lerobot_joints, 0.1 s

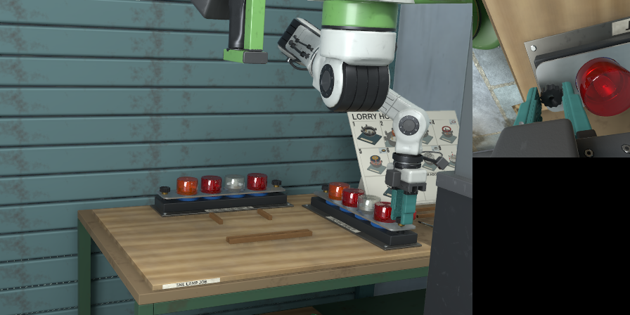R joints 8 103 119 129 -82 -60 136, 465 -259 82, 0 0 -100, 100 -5 0, 29. Torso joints 483. Base. Camera -745 737 511, 89 -41 -20, -41 -91 5
{"j1.pos": 8.1, "j2.pos": 102.5, "j3.pos": 119.0, "j4.pos": 129.1, "j5.pos": -81.5, "j6.pos": -59.6, "j7.pos": 136.5, "grip.pos": 31, "t1.pos": 482.7, "forward.pos": 0.0, "left.pos": 0.0, "turn_left.pos": 0.0}

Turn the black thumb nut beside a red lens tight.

{"j1.pos": 8.1, "j2.pos": 102.5, "j3.pos": 119.0, "j4.pos": 129.0, "j5.pos": -81.5, "j6.pos": -59.7, "j7.pos": 136.8, "grip.pos": 43, "t1.pos": 482.8, "forward.pos": 0.1, "left.pos": 0.0, "turn_left.pos": 0.0}
